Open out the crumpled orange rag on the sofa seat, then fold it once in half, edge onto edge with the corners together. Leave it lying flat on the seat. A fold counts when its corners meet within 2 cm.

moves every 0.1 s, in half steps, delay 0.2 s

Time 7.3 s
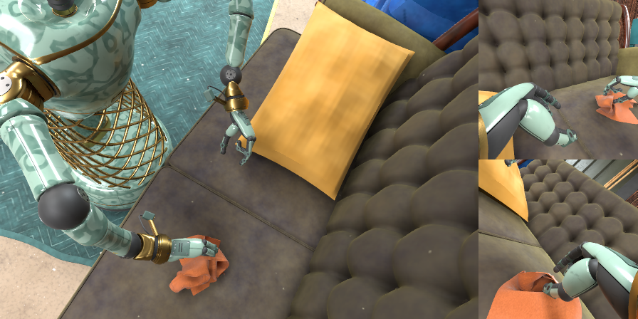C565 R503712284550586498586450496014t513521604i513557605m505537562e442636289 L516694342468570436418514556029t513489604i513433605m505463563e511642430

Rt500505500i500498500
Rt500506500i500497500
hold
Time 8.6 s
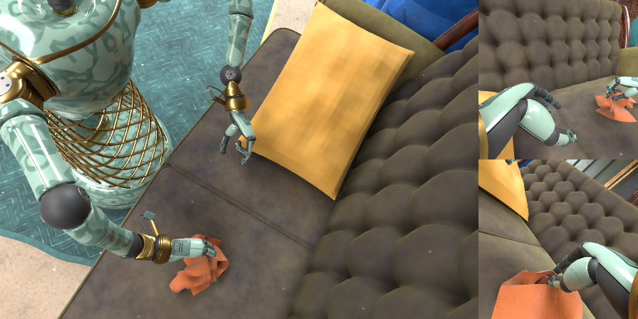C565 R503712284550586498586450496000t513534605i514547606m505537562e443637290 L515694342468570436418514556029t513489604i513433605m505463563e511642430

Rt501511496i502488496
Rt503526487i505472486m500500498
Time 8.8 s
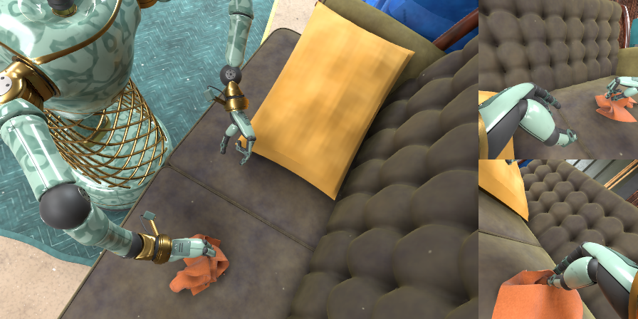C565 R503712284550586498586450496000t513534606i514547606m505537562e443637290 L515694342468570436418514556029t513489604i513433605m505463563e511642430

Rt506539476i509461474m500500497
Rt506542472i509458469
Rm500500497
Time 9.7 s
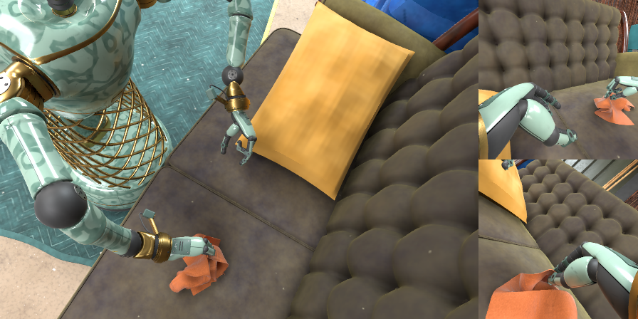C565 R503705285550586498586450496000t513535605i514546606m505537556e441629289 L516694342464564432418514556029t513489604i513433605m505463563e510648434

R496420516m500500498 L502502504490502506500
R496412523504502498500m500501498 L502500504492502507500
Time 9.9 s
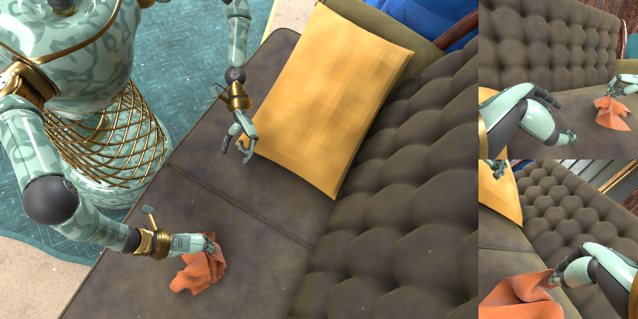C565 R503700285551586498586449495000t513535605i514546606m505537555e440626289 L516693342462560429418514556029t513489604i513433605m505463563e509650435

R497404530505502496500 L502500504493500505500
R496402535505502496500 L502502501494500503500
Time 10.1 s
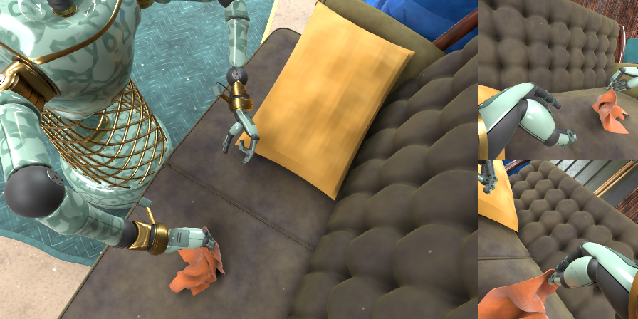C565 R502691287551586498586449494000t513535605i514546606m505537554e437618290 L517693342460556428418514556029t513489604i513433605m505463563e507653437

R495404534505504496500 L500502500494502503500
R495406536505504496500 L502502501494500503500
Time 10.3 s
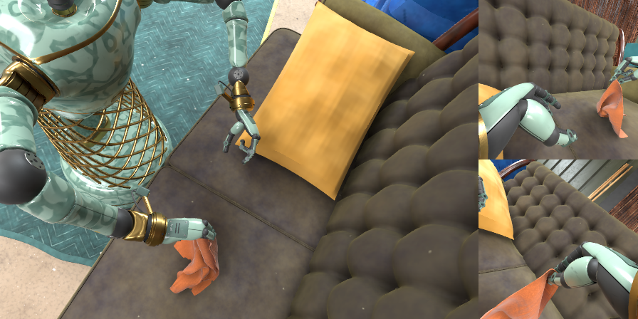C565 R502680290552585499585448492000t513535605i514546606m505538553e434609293 L517693342459553426418514556029t513489604i513433605m505463563e506655438

R494406538505504496500 L501502503494500503500
R493410540503504495500 L502500501493502505500
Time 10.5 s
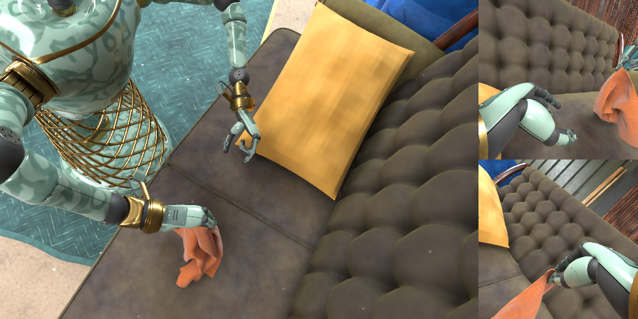C565 R502669294553585500584447490000t513535605i514546606m505538553e429601297 L517693342457551425418514556029t513489604i513433605m505463563e505658438

R494418538504502493500 L503502502493502505500
R497442530505502496500 L502502501495500504500
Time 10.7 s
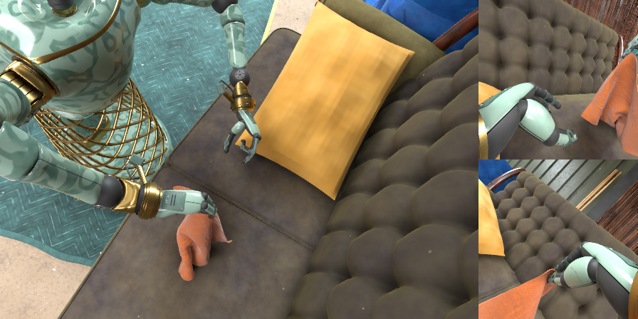C565 R501659298554584501584446488000t513535605i514546606m505538553e424594303 L518692342457549424418514556029t513489604i513433605m505463563e504660439

R498464520 L500502500496500502500
R497474514501500498500 L500502500
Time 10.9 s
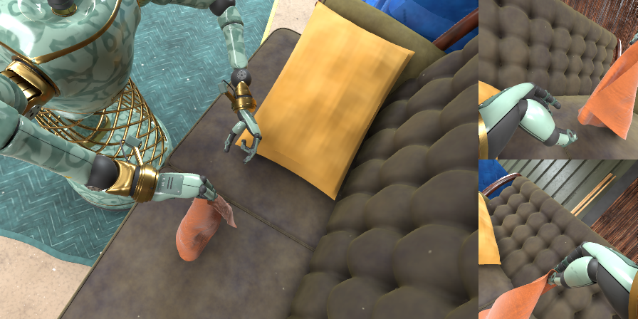C565 R501649302556583501582445486000t513535605i514546606m505538553e419589308 L518692342455545423418514556029t513489604i513433605m505463563e503662439

R497476514502500497500e478498510 L500502500497500501500
R499476511500502496500e467512481 L501502503496500502500
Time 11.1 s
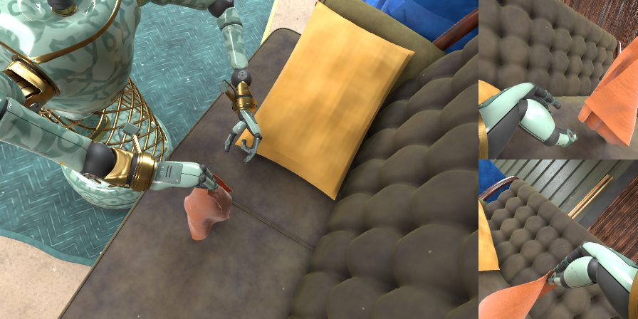C565 R500645304556583501582445485000t513535605i514546606m505538553e417586311 L518692342454544423418514556029t513489604i513433605m505463563e502664439

R498472512500502496500e455530446 L501502503496500502500
R495468520504502498500i510458469e456538440 L500500500496500502500
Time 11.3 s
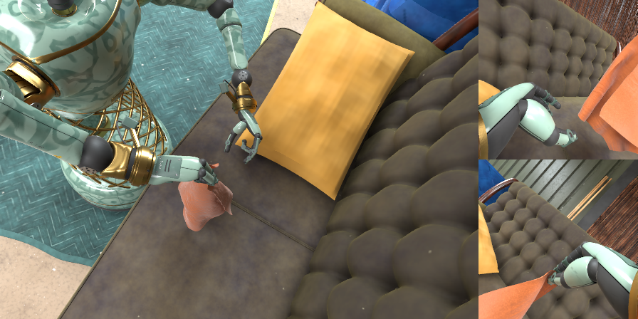C565 R500642306557582502581444484000t512535605i514546606m505538553e415586313 L518692342454543422418514556029t513489604i513433605m505463563e502664439

R493466524e467532456 L500502500496502502500
R495464525501500498500e479522472 L502502501495502504500
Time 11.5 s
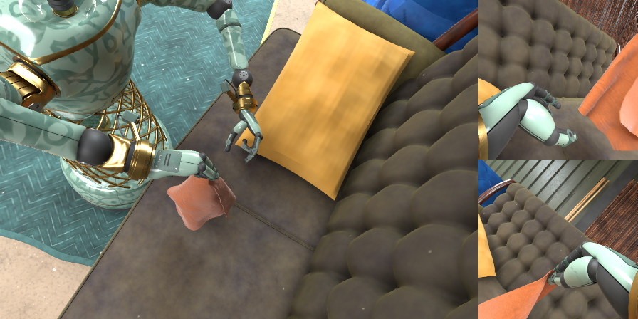C565 R500638307558581501580443484000t512535605i514546606m505538553e410589307 L518692342454541422418514556029t513489604i513433605m505463563e501665439

R495456529502502497500e487512486 L502502501494500503500
R493448537503504495500e491504495 L502502501491500504500
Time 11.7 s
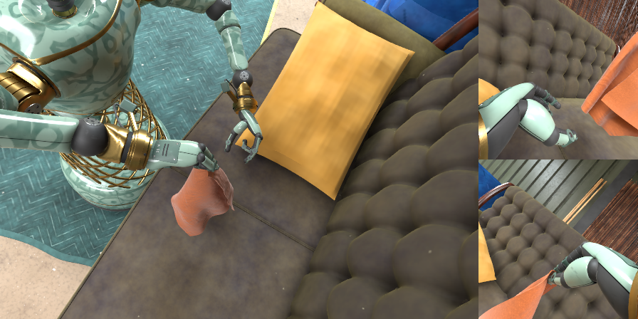C565 R500634310559581502580443482000t512535605i514546606m505538553e406593302 L518692342453540421418514556029t513489604i513433605m505463563e501667439

R493460533e496500502 L501500503493502505500
R496486516e501498503 L501502503
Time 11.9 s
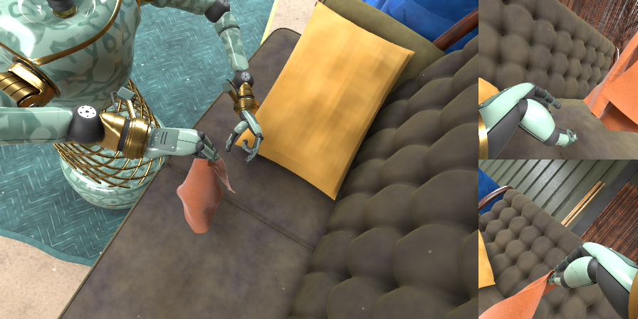C565 R500629313560580502579442481000t512536605i514546606m505538553e404594300 L519692342452537421418514556029t513489604i513433605m505463563e500668439

R498500503502500501500e502498504
hold
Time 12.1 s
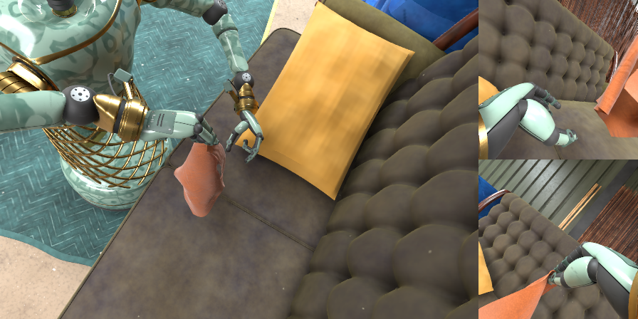C565 R499624317561579502578441480000t512536605i514546606m505538553e403595300 L519691342451534420418514556029t513489604i513433605m505463563e499670438

hold
hold
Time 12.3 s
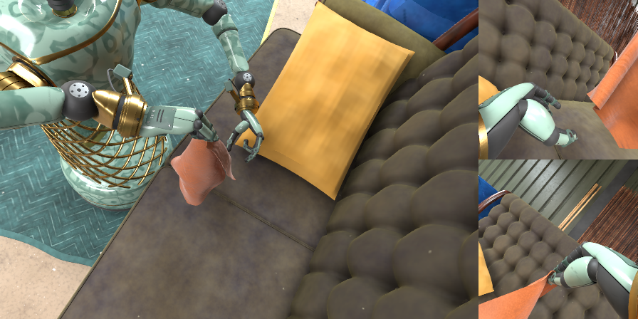C565 R499623317561580502578441480000t512536605i514546606m505538553e403595300 L519692343451534420418514556029t513489604i513433605m505463563e499670438

hold
hold
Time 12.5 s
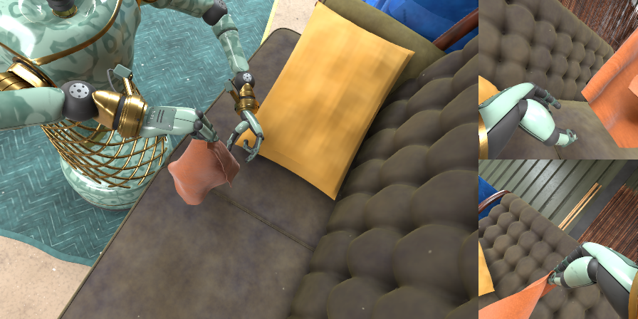C565 R499623317560580503578441480000t512536605i514546606m505538553e403595300 L519692342451534420418514556029t513489604i513433605m505463563e499670438

hold
R497506501
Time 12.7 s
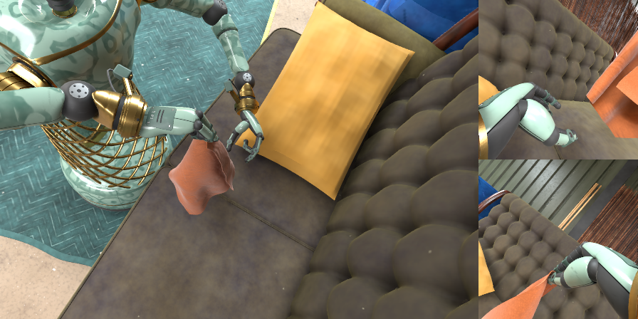C565 R499623317560580503578441480000t512536605i514546606m505538553e403595300 L519692342451534420418514556029t513489604i513433605m505463563e499670438

hold
hold
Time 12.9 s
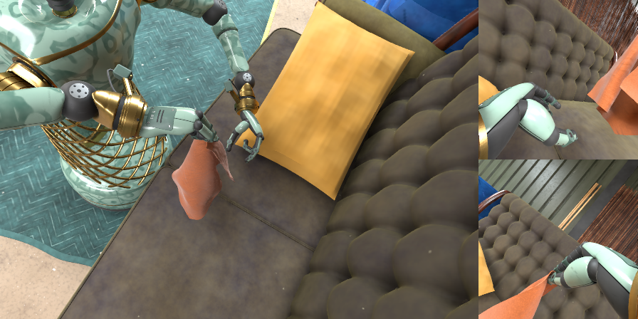C565 R499624317560580503578441480000t512536605i514546606m505538553e403595299 L519692342451534420418514556029t513489604i513433605m505463563e499670438

R499502502
Ri510458469
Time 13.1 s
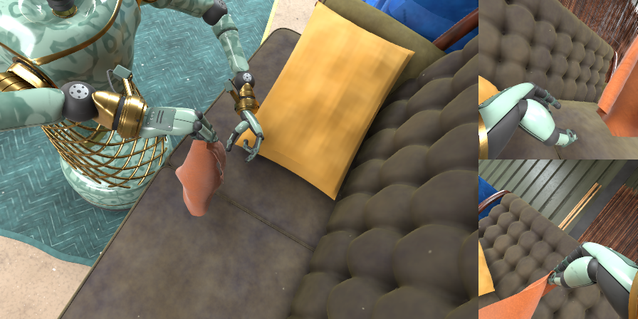C565 R499624317560580503578441479000t512536605i514546606m505538553e403595299 L519692342451534420418514556029t513489604i513433605m505463563e499670438

hold
hold
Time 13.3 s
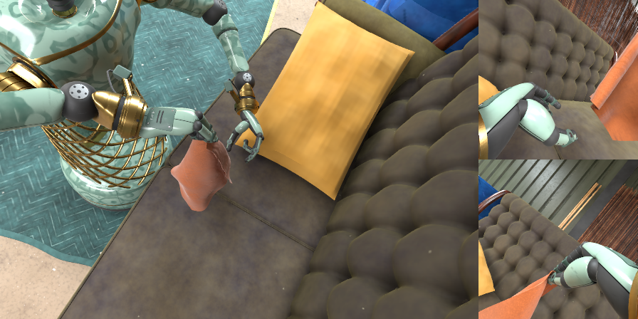C565 R499624317560580503578441479000t512536605i514546606m505538553e403595299 L519692342451534420418514556029t513489604i513433605m505463563e499670438

hold
hold
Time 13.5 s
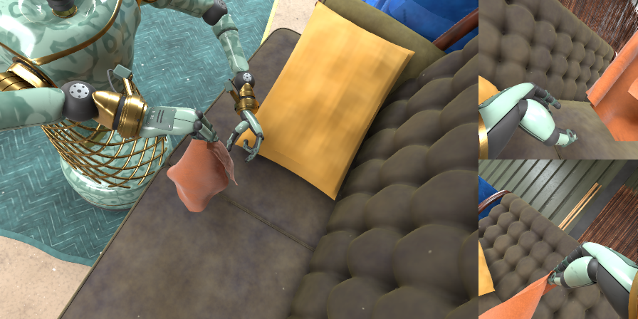C565 R499624317560580503578441480000t512536605i514546606m505538553e403595299 L519692342451534420418514556029t513489604i513433605m505463563e499670438

hold
hold
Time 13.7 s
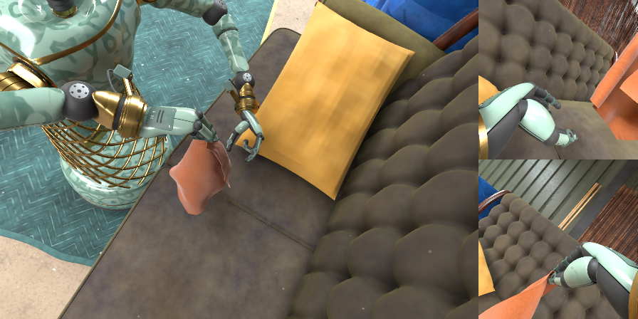C565 R499624317560580503578441480000t512536605i514546606m505538553e403595299 L519692342451534420418514556029t513489604i513433605m505463563e499670438

hold
hold
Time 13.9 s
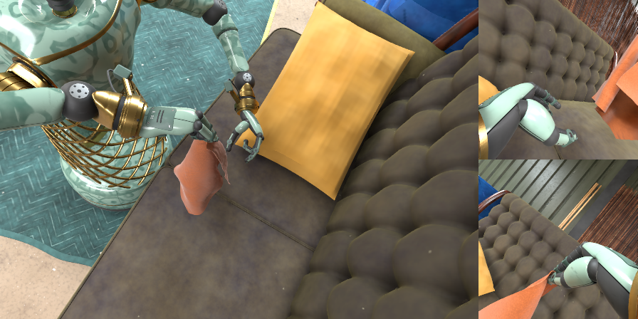C565 R499624317560580503578441480000t512536605i514546606m505538553e403595299 L519692342451534420418514556029t513489604i513433605m505463563e499670438

hold
hold
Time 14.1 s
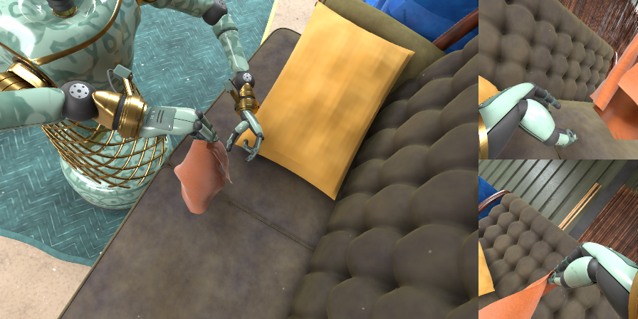C565 R499624317560580503578441480000t512536605i514546606m505538553e403595299 L519692342451534420418514556029t513489604i513433605m505463563e499670438

hold
hold
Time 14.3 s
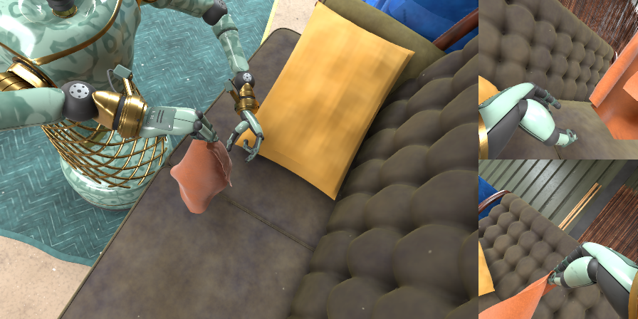C565 R499624317560580503578441480000t512536605i514546606m505538553e403595299 L519692342451534420418514556029t513489604i513433605m505463563e499670438

hold
hold
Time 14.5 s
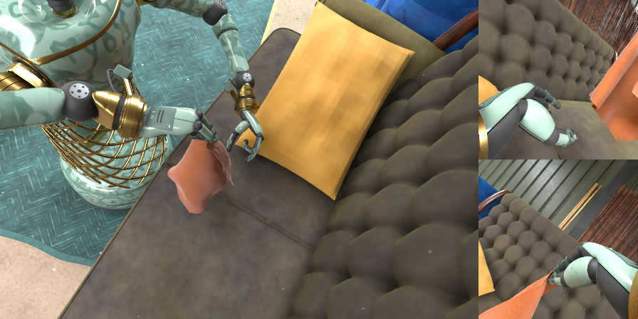C565 R499624317560580503578441480000t512536605i514546606m505538553e403595299 L519692342451534420418514556029t513489604i513433605m505463563e499670438

hold
Ri510458469
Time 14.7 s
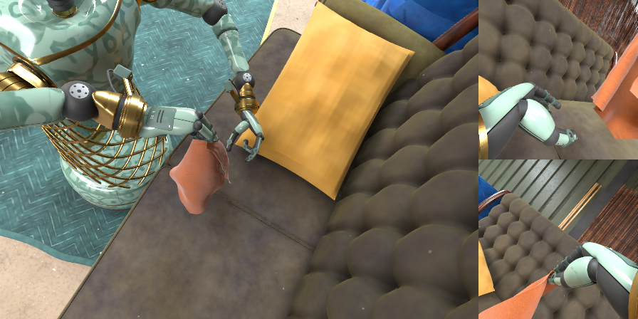C565 R499624317560580503578441480000t512536605i514546606m505538553e403595299 L519692342451534420418514556029t513489604i513433605m505463563e499670438

hold
hold
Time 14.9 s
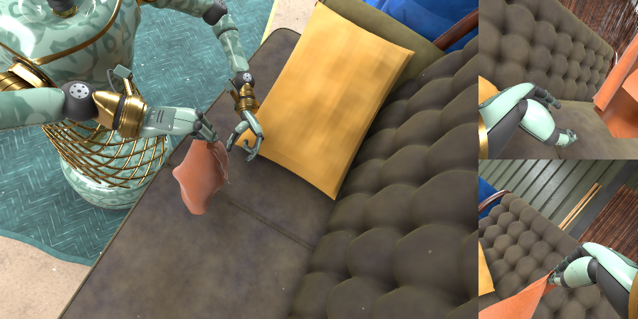C565 R499624317560580503578441480000t512536605i514546606m505538553e403595299 L519692342451534420418514556029t513489604i513433605m505463563e499670438

hold
hold
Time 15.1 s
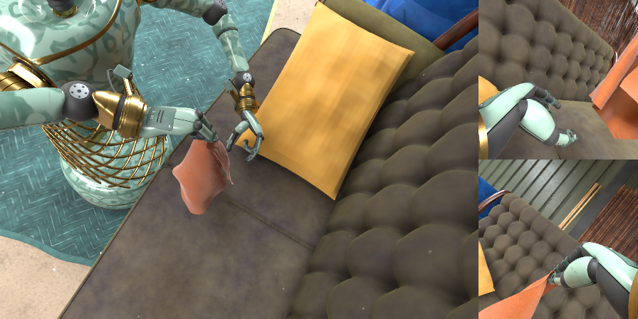C565 R499624317560580503578441480000t512536605i514546606m505538553e403595299 L519692342451534420418514556029t513489604i513433605m505463563e499670438

hold
hold
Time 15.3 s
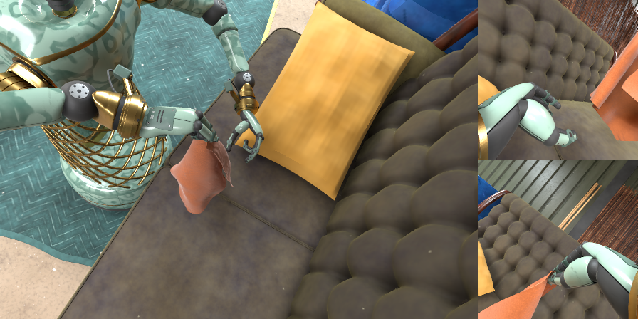C565 R499624317560580503578441480000t512536605i514546606m505538553e403595299 L519692342451534420418514556029t513489604i513433605m505463563e499670438

hold
hold
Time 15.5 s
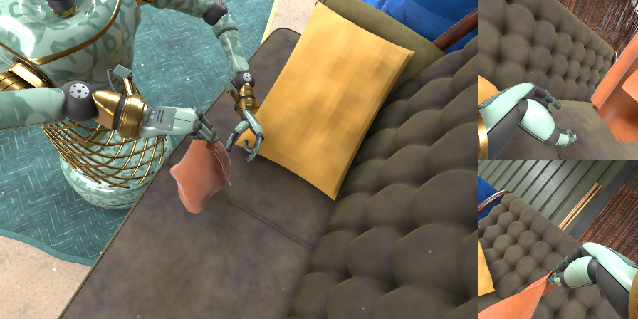C565 R499624317560580503578441480000t512536605i514546606m505538553e403595299 L519692342451534420418514556029t513489604i513433605m505463563e499670438

hold
hold
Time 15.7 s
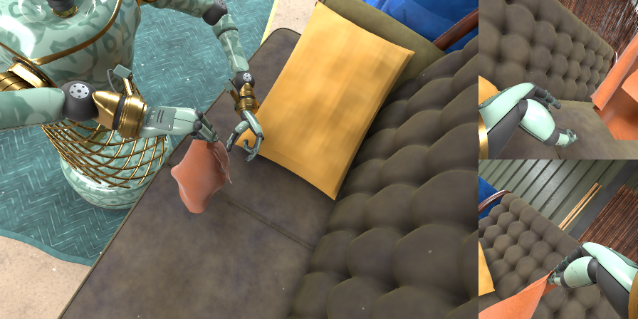C565 R499624317560580503578441480000t512536605i514546606m505538553e403595299 L519692342451534420418514556029t513489604i513433605m505463563e499670438

hold
hold
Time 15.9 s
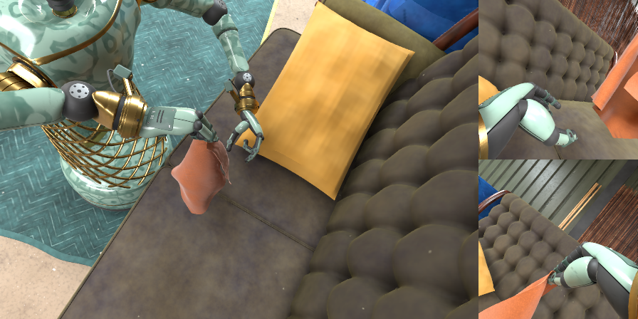C565 R499624317560580503578441480000t512536605i514546606m505538553e403595299 L519692342451534420418514556029t513489604i513433605m505463563e499670438

hold
hold
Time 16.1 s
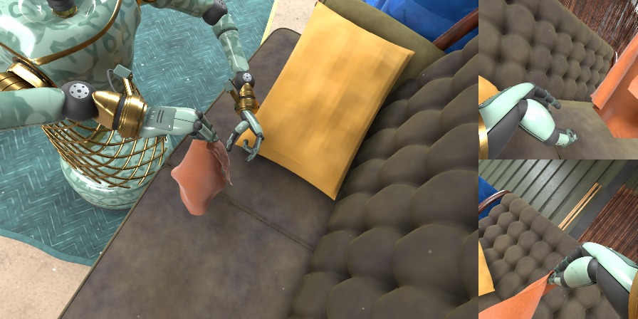C565 R499624317560580503578441480000t512536605i514546606m505538553e403595299 L519692342451534420418514556029t513489604i513433605m505463563e499670438

hold
Ri510458469
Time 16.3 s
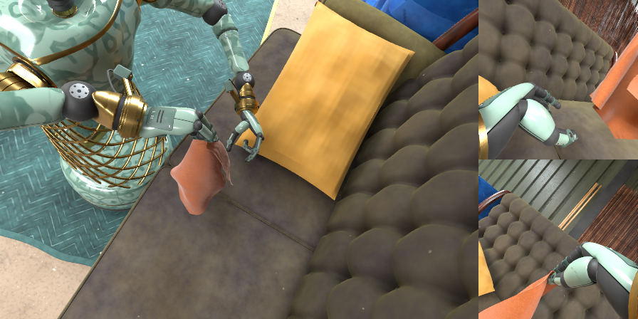C565 R499624317560580503578441480000t512536605i514546606m505538553e403595299 L519692342451534420418514556029t513489604i513433605m505463563e499670438

hold
hold
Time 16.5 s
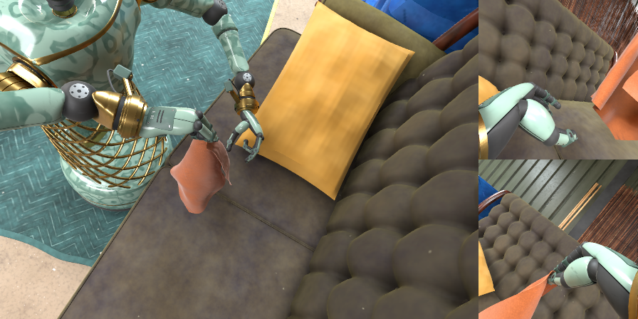C565 R499624317560580503578441480000t512536605i514546606m505538553e403595299 L519692342451534420418514556029t513489604i513433605m505463563e499670438

hold
hold
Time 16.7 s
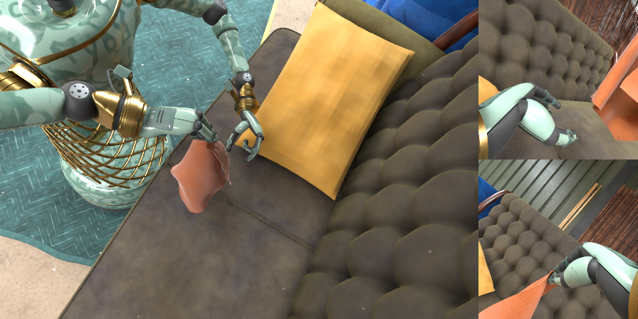C565 R499624317560580503578441480000t512536605i514546606m505538553e403595299 L519692342451534420418514556029t513489604i513433605m505463563e499670438

hold
hold
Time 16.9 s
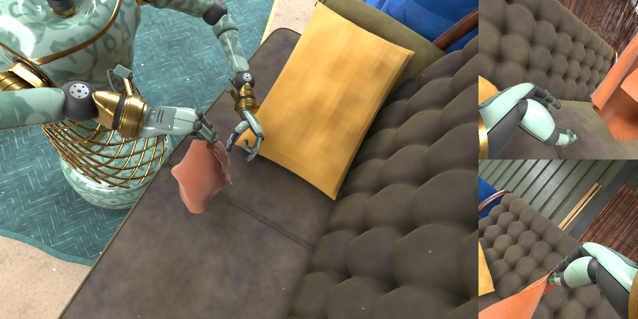C565 R499624317560580503578441480000t512536605i514546606m505538553e403595299 L519692342451534420418514556029t513489604i513433605m505463563e499670438

hold
hold
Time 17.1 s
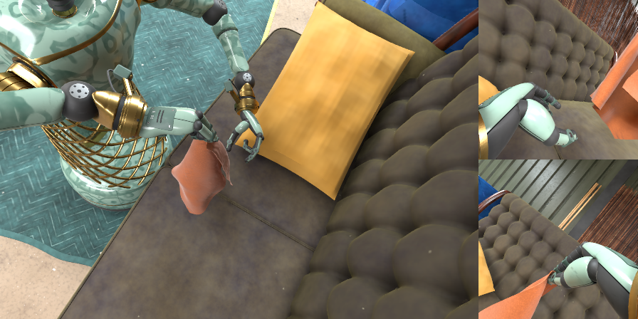C565 R499624317560580503578441480000t512536605i514546606m505538553e403595299 L519692342451534420418514556029t513489604i513433605m505463563e499670438

L495480501501514498500t500498500i500501500
L489458503502528497500t501488499i501511499m500500499
L485452503502532497500t500496500i500503500m501500500
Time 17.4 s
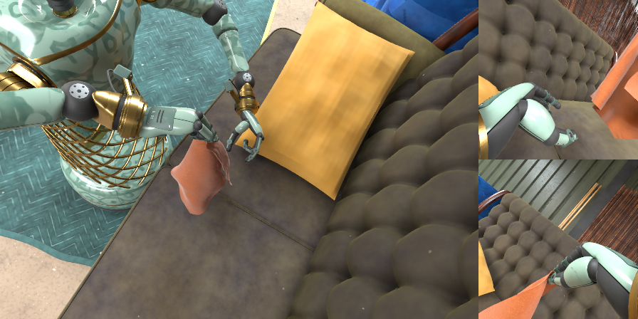C565 R499624317560580503578441480000t512536605i514546606m505538553e403595299 L519691342449534421419514557029t513489604i513433605m505463563e500668438

L481450501501532498500t501489499i501510499m500500499
L478450499503528499500t501477494i502522494m500500497
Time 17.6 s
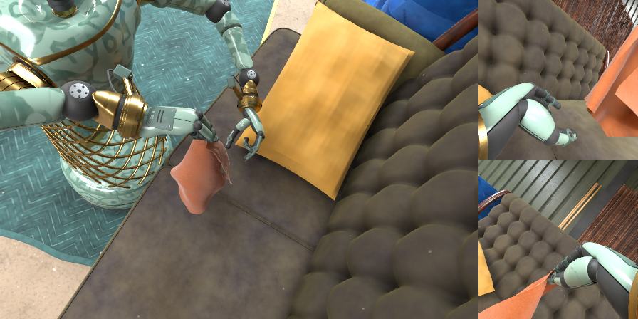C565 R499624317560580503578441480000t512536605i514546606m505538553e403595299 L518687343443535426425514564025t513486604i513435605m505463563e502666438

L473454494503522499500t499502500i499499500m500501500
L468460487501514498500t499508501m500500501
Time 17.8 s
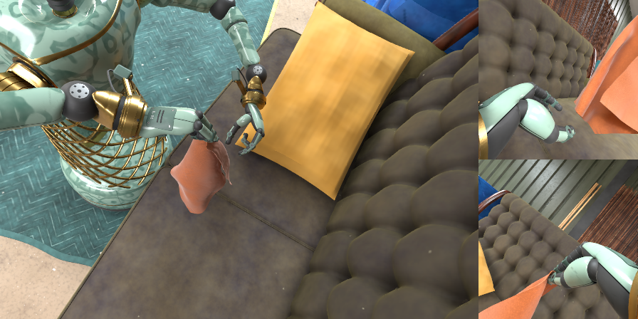C565 R499624317560580503578441479000t512536605i514546606m505538553e403595299 L516681343435536433433514573019t513482604i513439605m505463562e504662437

Ri510458469 L464466482
L465476477
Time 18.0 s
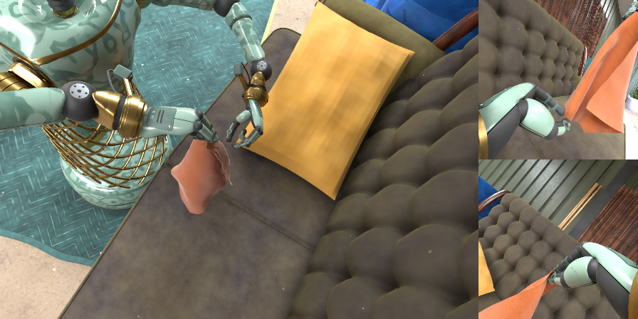C565 R499624317560580503578441480000t512536605i514546606m505538553e403595299 L512675342429537440441514579005t513473603i514448603m505464561e507657436

L465488473
L470496476
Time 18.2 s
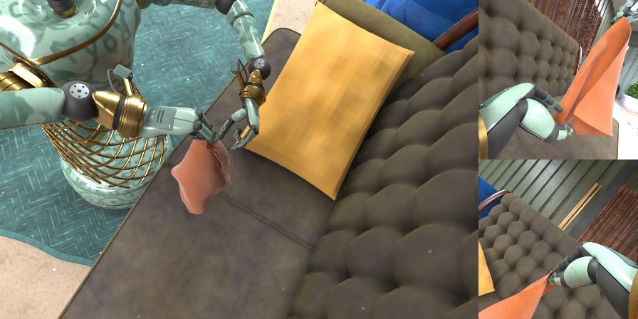C565 R499624317560580503578441479000t512536605i514546606m505538553e403595299 L509672341428538441442514580017t513481604i513439605m505463562e507656435

L478500483
L487502490
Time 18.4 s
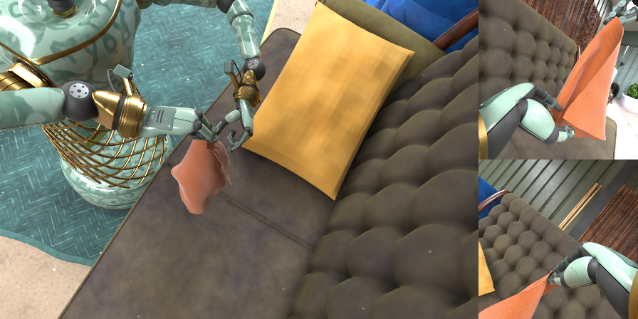C565 R499624317560580503578441480000t512536605i514546606m505538553e403595299 L504670337428537441442514580020t513484604i512438605m505463562e508655433

L495502497
hold
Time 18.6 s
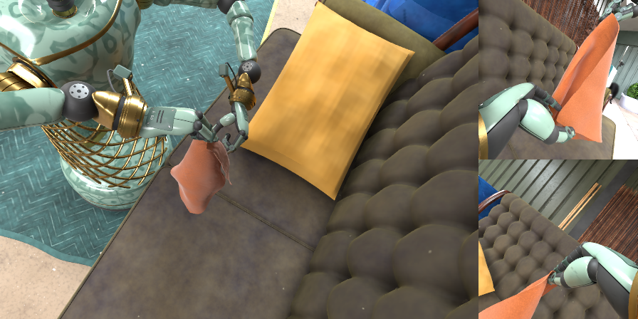C565 R499624317560580503578441479000t512536605i514546606m505538553e403595299 L503670336428537441442514580021t513484604i512438605m505463562e508655433

Lt500496500i500503500
Lt500495500i500504500
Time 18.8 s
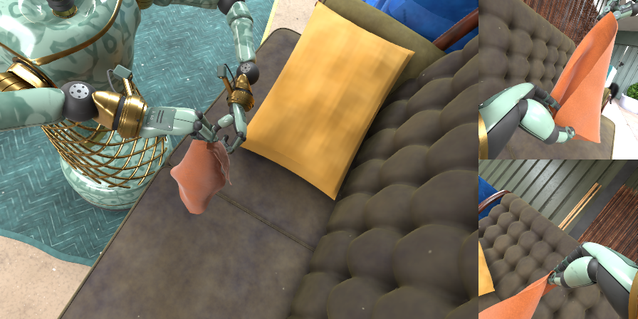C565 R499624317560580503578441480000t512536605i514546606m505538553e403595299 L502670335428537441442514580021t513484604i512438605m505463562e508655433

Lt500495500
Lt500496500i500504500
Lt500496500i500504500
